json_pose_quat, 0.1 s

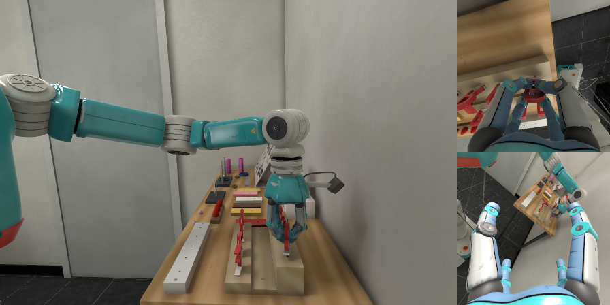R 448 -91 313, -22 88 -43, 98 19 -11, 126, tips 0 -73 123, 72 0 123, 0 72 123, -72 0 123. L 526 391 105, 0 -1 -100, 66 -75 1, 9, tips 0 11 122, 11 0 122, 0 -11 122, -11 0 122. Camera 543 -60 340, -27 95 -14, 96 27 -5
{"right": {"position": [0.448, -0.091, 0.313], "rotation": [0.441, -0.560, -0.633, -0.303], "gripper": 0.126, "thumb": [0.000, -0.073, 0.123], "index": [0.072, 0.000, 0.123], "middle": [0.000, 0.072, 0.123], "ring": [-0.072, 0.000, 0.123]}, "left": {"position": [0.526, 0.391, 0.105], "rotation": [0.004, 0.935, 0.354, -0.002], "gripper": 0.009, "thumb": [0.000, 0.011, 0.122], "index": [0.011, 0.000, 0.122], "middle": [0.000, -0.011, 0.122], "ring": [-0.011, 0.000, 0.122]}}

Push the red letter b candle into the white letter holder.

{"right": {"position": [0.447, -0.091, 0.313]}, "left": {"position": [0.518, 0.394, 0.127], "rotation": [0.003, 0.934, 0.358, -0.003], "gripper": 0.000, "thumb": [0.000, -0.003, 0.114], "index": [-0.011, 0.000, 0.108], "middle": [0.000, 0.010, 0.108], "ring": [0.010, 0.000, 0.108]}}
